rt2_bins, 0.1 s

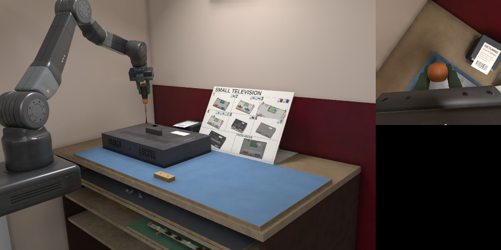R 734 247 251, 32 26 -91, 64 -77 0, 31. Base. Camera -350 -1159 482, 68 70 -23, 71 -70 -4

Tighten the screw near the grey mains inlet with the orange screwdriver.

0 128 128 128 128 128 128 255 128 128 128
